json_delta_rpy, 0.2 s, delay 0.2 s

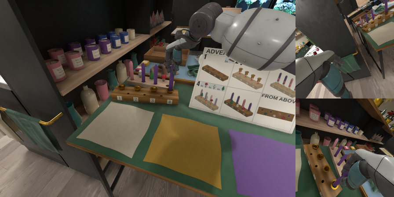R 863 -72 172, 0 2 -100, 88 47 1, 12, tips 22 42 153, 30 73 154, 5 75 154. L 409 599 154, 0 0 -100, -100 0 0, 119, tips 21 13 152, 30 -130 154, 6 -130 154. Base. Head 4 37. Camera 264 6 446, 80 6 -60, 7 -100 0

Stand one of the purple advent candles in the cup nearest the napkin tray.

{"right": {"position": {"x": 0.0, "y": 0.3, "z": -6.2}, "grip": 0.00}}
